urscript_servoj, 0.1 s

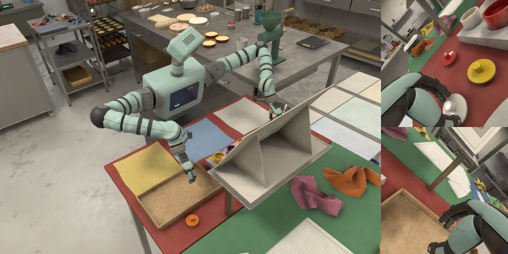R joints 119 87 -104 119 -130 71 -125, 550 -280 940, -1 0 -100, 99 -17 -1, 36, tips 13 16 105, 20 66 105, 5 64 105. L joints 58 103 -54 129 77 -55 70, 483 335 867, 0 0 -100, -100 9 0, 34, tips 13 -16 105, 20 -62 105, 6 -63 105. Torso joints 153. Base. Camera 1230 -691 1828, -66 43 -62, 59 80 -7
servoj([2.0821, 1.5190, -1.8070, 2.0715, -2.2774, 1.2463, -2.1856]) # right
rq_move(140) # right
set_thumb([0.013, 0.016, 0.105]) # right
set_index([0.020, 0.066, 0.105]) # right
set_middle([0.005, 0.064, 0.105]) # right
servoj([1.0187, 1.7945, -0.9348, 2.2445, 1.3520, -0.9674, 1.2241]) # left
rq_move(148) # left
set_thumb([0.013, -0.016, 0.105]) # left
set_index([0.020, -0.062, 0.105]) # left
set_middle([0.006, -0.063, 0.105]) # left
set_torso([0.153])
set_base([0.000, 0.000, 0.0000])

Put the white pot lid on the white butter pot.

servoj([2.0679, 1.4931, -1.8539, 1.9156, -2.2299, 1.1612, -2.2250]) # right
rq_move(152) # right
set_thumb([0.013, 0.015, 0.105]) # right
set_index([0.020, 0.062, 0.105]) # right
set_middle([0.005, 0.063, 0.105]) # right
rq_move(147) # left
set_base([0.000, 0.000, 0.0003])
